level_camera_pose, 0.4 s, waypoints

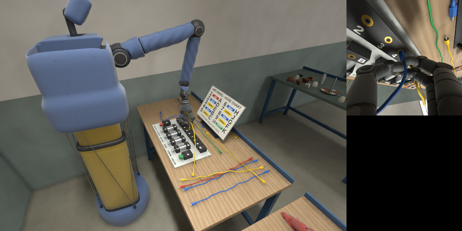R 99 916 1188, 8 86 -51, 95 -23 -23, 0, tips 0 -9 156, 15 11 160, -15 0 156. Base. Camera 1847, -1 57 82, 100 2 0
R525729547508586449595477477000t500500500i500500500m500500500 B500500500

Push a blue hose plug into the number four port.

R525731547508586449595478477000t500516488i500479489m500491494
